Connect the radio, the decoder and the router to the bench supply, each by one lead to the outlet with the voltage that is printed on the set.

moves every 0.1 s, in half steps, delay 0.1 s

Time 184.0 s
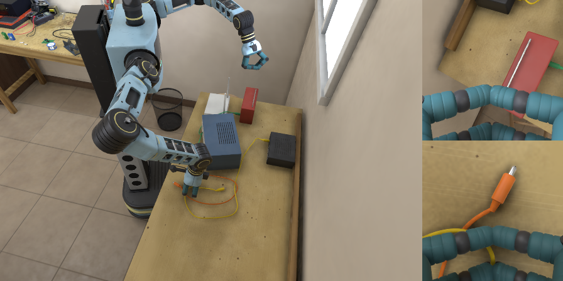C550 R481736385480598502509500600000t519494607i519505608m481506608r481494608e439629365 L555682505535585461407529480000t519503608i519494609m481495607r481504607e488631587

Rt500490502m500512502r500488502
R500498500m500507502r500493502
R509482499
R522466498501496498500
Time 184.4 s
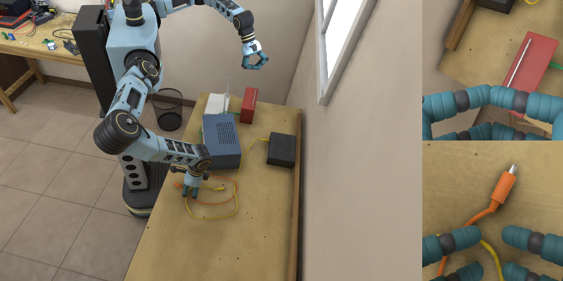C550 R481736385480598502509500600017t519483609i519516609m481517609r481483609e440630365 L555682505535585461407529480000t519503608i519494609m481495607r481504607e488631587

R549466496502484490500
R573478490502470484500
R595494489503458475500
R605502486504452474500
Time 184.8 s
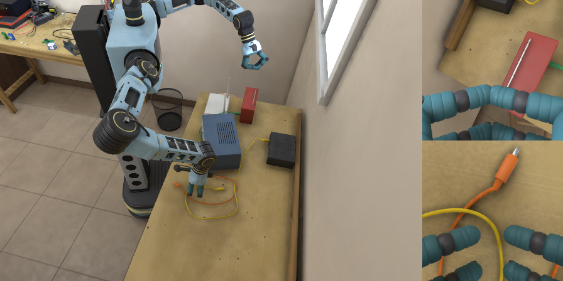C550 R492732383487599501496499600018t519483609i519517609m481517609r481483609e441631365 L554682505535585461407529480000t519503608i519494609m481495607r481504607e488631587

R597504489502456475500
R581502492500462478500
R552502495
R525500497499488491500
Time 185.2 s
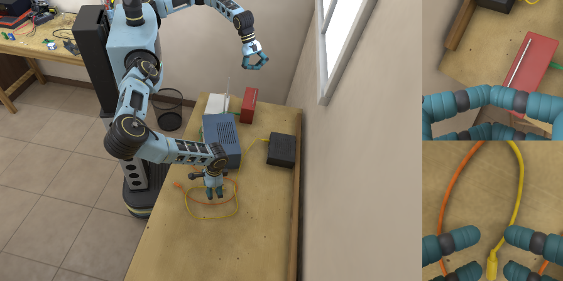C550 R505733382497600500476499597018t519483609i519517609m481517609r481483609e446635364 L555682505535585461407529480000t519503608i519494609m481495607r481504607e488631587

hold
R499498502
hold
hold
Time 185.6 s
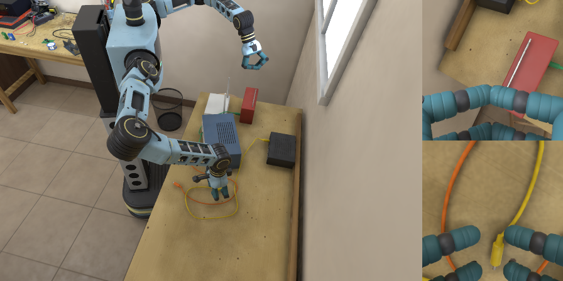C550 R507733381500600500473500596018t519483609i519517609m481517609r481483609e446635364 L554682505535585461407529480000t519503608i519494609m481495607r481504607e488631587

hold
R497502503499506504500
R496504505498512510500
R495506507498518514500
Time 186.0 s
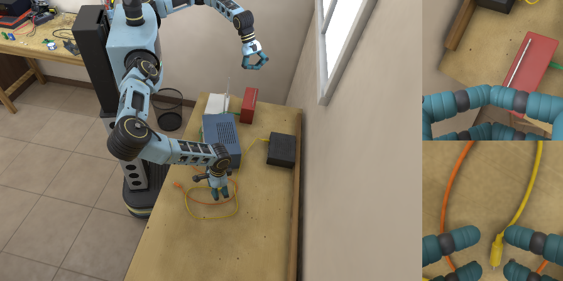C550 R507733382498600500475500597018t519483609i519517609m481517609r481483609e447635364 L554682505535585461407529480000t519503608i519494609m481495607r481504607e488631587

R494508509498522516500
R493508508498522516500
R493508508498522516500
R493508506496522516500
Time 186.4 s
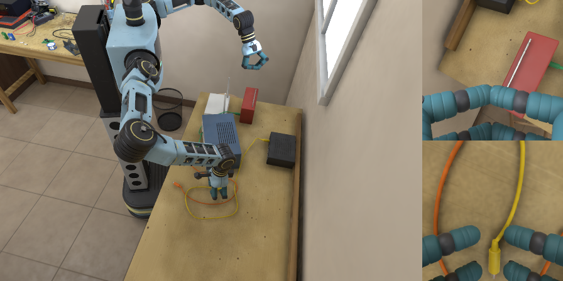C550 R506735383489599500487499599018t519483609i519517609m481517609r481483609e450638364 L555682505535585461407529480000t519503608i519494609m481495607r481504607e488631587

R495510507497520514500
R496514505496516509500
R498518506
R497514503
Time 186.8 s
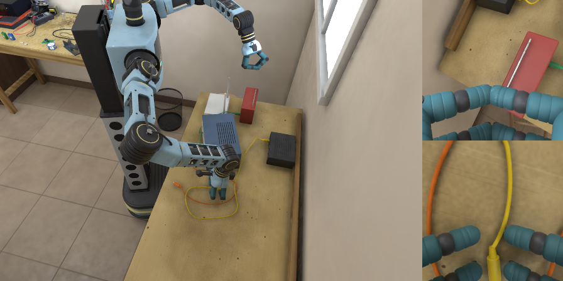C550 R506737383482598499497500600018t519483609i519517609m481517609r481483609e453641365 L555682505535585461407529480000t519503608i519494609m481495607r481504607e488631587

hold
R497502501500500500500
hold
hold
hold
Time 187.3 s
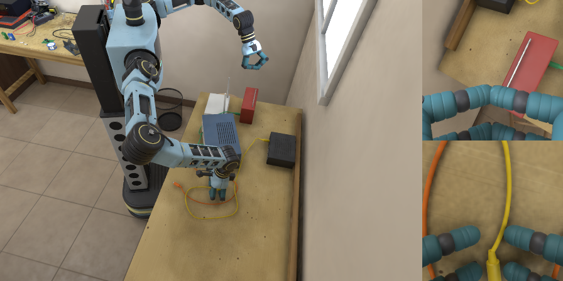C550 R505738383482598499497500600018t519483609i519517609m481517609r481483609e454642365 L554682505535585461407529480000t519503608i519494609m481495607r481504607e488631587

Rt500505500i500495500m500495500r500505500
hold
Rt500505500
Rt500501499i500498499m500499500r500501500
Rt500504497i500494496m500495497r500505497
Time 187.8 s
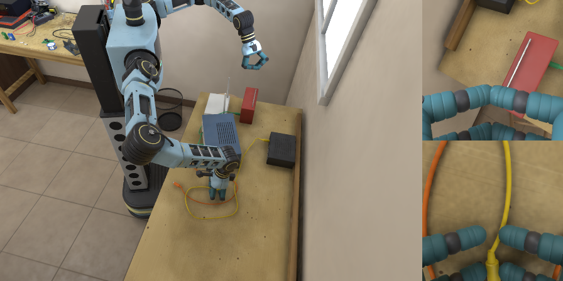C550 R505738383482598499497500600008t519488609i519512609m481513608r481487608e454642365 L555682505535585461407529480000t519503608i519494609m481495607r481504607e488631587

Rt500505496i500491494m500492495r500508495
hold
Rt500498503i500503503m500500502r500500502
hold
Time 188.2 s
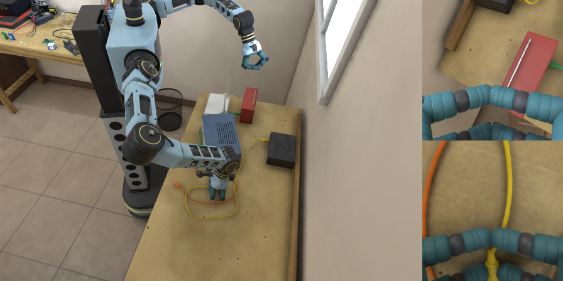C550 R505738383482598499497500600001t519491608i519507606m481511608r481488608e454642365 L555682505535585461407529480000t519503608i519494609m481495607r481504607e488631587

hold
Rm500500502r500501502
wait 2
R497500503m500499501
R497498503
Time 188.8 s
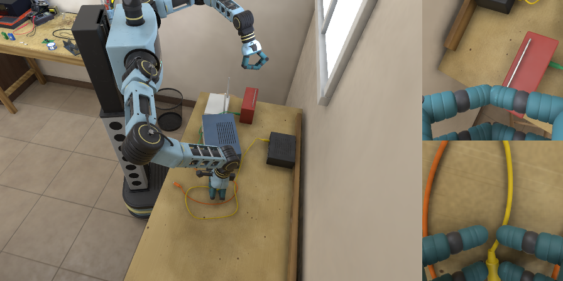C550 R506738383482598499497500600006t519489609i519511609m481512610r481488610e454642365 L554682505535585461407529480000t519503608i519494609m481495607r481504607e488631587

R497490503
R497484501m500499500r500501500
R500478500502510501500
R503478497502520501500m500498499
R507480494501536503500r500502498
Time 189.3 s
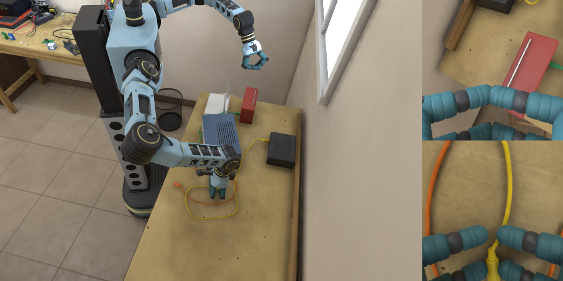C550 R506735383482598500499499600006t519489609i519511609m481512611r481488611e453640365 L555682505535585461407529480000t519503608i519494609m481495607r481504607e488631587

R509484488503548503500m500498498
R512486487503556503500r500502498
R514488486505560504500m500498498r500502498
R513492488504558506500m500498498r500502498
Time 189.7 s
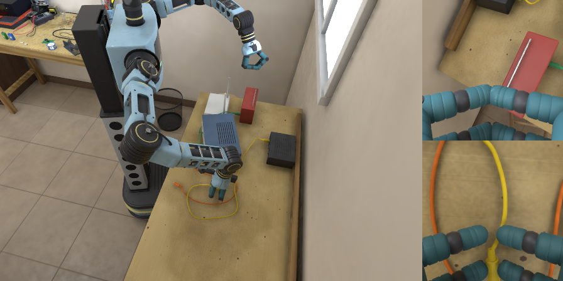C550 R508733381481598508529498596006t519489609i519511609m481512610r481488610e453640365 L555682505535585461407529480000t519503608i519494609m481495607r481504607e488631587

R513496488503556508500r500502498
R513500488503554508500m500498498r500502498
R514500486503554510500
R516500487503554510500
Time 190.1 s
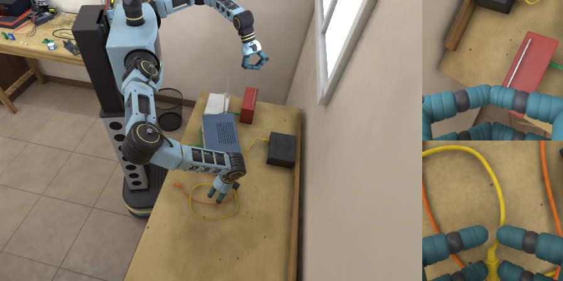C550 R510733380480597515554498584006t519489609i519511609m481512609r481488609e454641365 L555682505535585461407529480000t519503608i519494609m481495607r481504607e488631587

R516500487503554510500
R516500487503552510500r500503498
R514502486502548512500
R512506486501538509500
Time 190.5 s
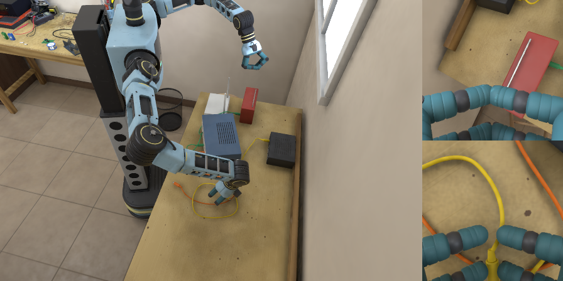C550 R513733377480595523577501564006t519489609i519511609m481512609r481488609e456643366 L555682505535585461407529480000t519503608i519494609m481495607r481504607e488631587

R510510485500526506500
R506508490
R503504493500506500500
R501500498500502500500m500497498
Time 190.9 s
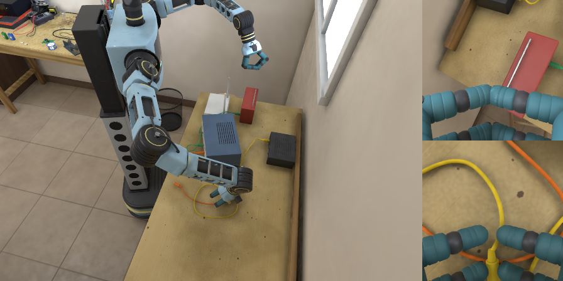C550 R515734375480594526585504552006t519489609i519511609m481512609r481488609e458645366 L555682505535585461407529480000t519503608i519494609m481495607r481504607e488631587

hold
hold
hold
R497498501506500502500
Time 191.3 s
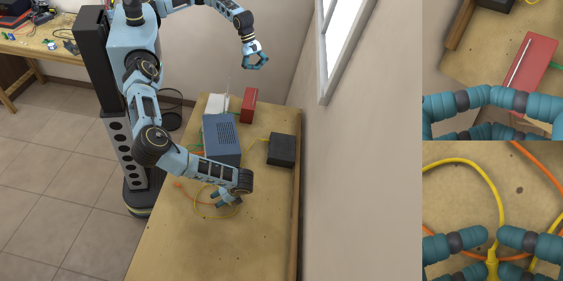C550 R515734375480594526586504552006t519489609i519511609m481512609r481488609e458645366 L555682505535585461407529480000t519503608i519494609m481495607r481504607e488631587

R497500501511500504500
R497502501m500497499
R497506501
hold
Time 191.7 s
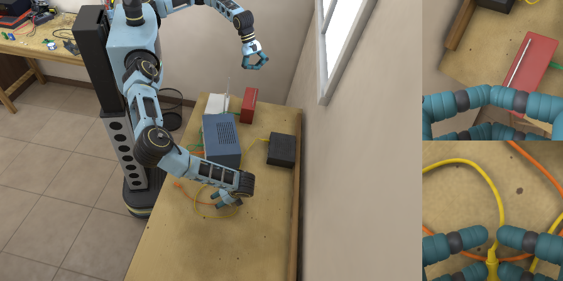C550 R515735375478593531586503552006t519489609i519511609m481511609r481488609e460647367 L555682505535585461407529480000t519503608i519494609m481495607r481504607e488631587

hold
hold
Rr500503499
hold
hold
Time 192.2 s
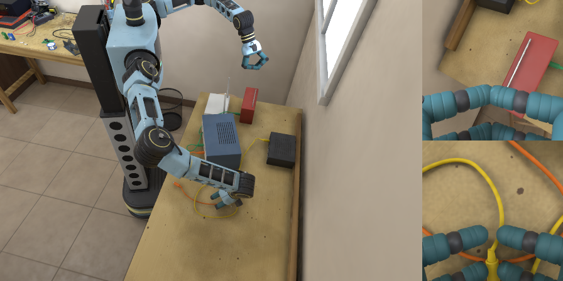C550 R515735375478593531586503552006t519489609i519511609m481511609r481488609e460647367 L555682505535585461407529480000t519503608i519494609m481495607r481504607e488631587

Rm500497498
Rt500494499i500506500m500504498r500497498
Rm500505498r500496498
Rt500495500m500505499r500495499
